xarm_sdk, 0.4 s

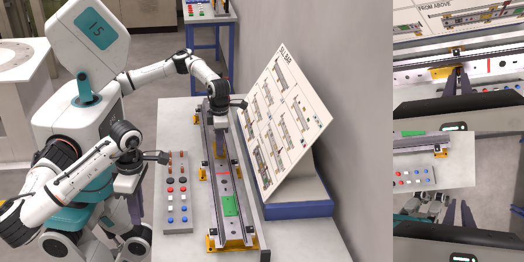R 337 -349 213, 0 0 -100, 0 -100 0, 16. L 495 117 111, 0 0 -100, 24 -97 0, 12. Base. Camera 648 -1070 982, -16 82 -55, 98 18 -3
right.set_servo_cartesian([336.6, -349.5, 213.3, 179.8, 0.1, 0.1])
right.set_gripper_position(109)
left.set_servo_cartesian([495.5, 116.8, 110.8, 179.9, -0.2, 13.6])
left.set_gripper_position(77)
base.move(0.0, 0.0, 0.0)

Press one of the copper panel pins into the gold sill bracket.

right.set_servo_cartesian([337.2, -349.2, 213.1, 179.8, 0.1, 0.1])
left.set_servo_cartesian([495.6, 116.7, 101.1, 180.0, 0.1, 13.6])
left.set_gripper_position(0)
base.move(-0.1, 0.0, 0.0)
